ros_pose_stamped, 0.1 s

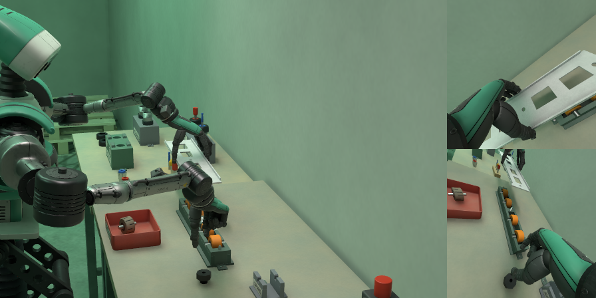R 446 -244 101, -8 9 -99, 64 77 2, 29, tips 15 17 125, 15 77 125, 6 43 74, -10 40 66, -21 39 60. L 522 205 153, 1 -2 -100, -100 2 -1, 84, tips 14 3 124, 21 -96 126, 4 -96 126, -13 -97 122, -27 -94 108. Base. Camera 89 -1733 796, 25 92 -30, 96 -26 1
right_pose: {position: {x: 0.4456, y: -0.2435, z: 0.1009}, orientation: {x: -0.337, y: -0.940, z: -0.027, w: 0.050}}
right_gripper: {position: 0.0286}
right_thumb: {thumb_x: 0.0148, thumb_y: 0.0165, thumb_z: 0.1247}
right_index: {index_x: 0.0151, index_y: 0.0771, index_z: 0.1253}
right_middle: {middle_x: 0.0063, middle_y: 0.0430, middle_z: 0.0739}
right_ring: {ring_x: -0.0101, ring_y: 0.0402, ring_z: 0.0660}
right_little: {little_x: -0.0213, little_y: 0.0387, little_z: 0.0600}
left_pose: {position: {x: 0.5220, y: 0.2047, z: 0.1533}, orientation: {x: 0.701, y: -0.713, z: 0.011, w: 0.004}}
left_gripper: {position: 0.0840}
left_thumb: {thumb_x: 0.0144, thumb_y: 0.0029, thumb_z: 0.1245}
left_index: {index_x: 0.0208, index_y: -0.0959, index_z: 0.1256}
left_middle: {middle_x: 0.0042, middle_y: -0.0964, middle_z: 0.1257}
left_ring: {ring_x: -0.0125, ring_y: -0.0965, ring_z: 0.1220}
left_little: {little_x: -0.0273, little_y: -0.0936, little_z: 0.1076}
base: {forward: 0.0000, left: 0.0000, turn_left: 0.000}

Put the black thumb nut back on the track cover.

right_pose: {position: {x: 0.4407, y: -0.2679, z: 0.0855}, orientation: {x: -0.271, y: -0.962, z: -0.006, w: 0.023}}
right_gripper: {position: 0.0284}
right_thumb: {thumb_x: 0.0148, thumb_y: 0.0166, thumb_z: 0.1247}
right_index: {index_x: 0.0152, index_y: 0.0766, index_z: 0.1252}
right_middle: {middle_x: 0.0063, middle_y: 0.0431, middle_z: 0.0740}
right_ring: {ring_x: -0.0103, ring_y: 0.0402, ring_z: 0.0656}
right_little: {little_x: -0.0210, little_y: 0.0386, little_z: 0.0601}
left_pose: {position: {x: 0.5219, y: 0.2046, z: 0.1545}, orientation: {x: 0.701, y: -0.713, z: 0.011, w: 0.003}}
left_gripper: {position: 0.0689}
left_thumb: {thumb_x: 0.0147, thumb_y: -0.0372, thumb_z: 0.1226}
left_index: {index_x: 0.0202, index_y: -0.0727, index_z: 0.1264}
left_middle: {middle_x: 0.0047, middle_y: -0.0842, middle_z: 0.1252}
left_ring: {ring_x: -0.0126, ring_y: -0.0915, ring_z: 0.1220}
left_little: {little_x: -0.0276, little_y: -0.0944, little_z: 0.1070}
base: {forward: 0.0000, left: -0.0001, turn_left: 0.000}
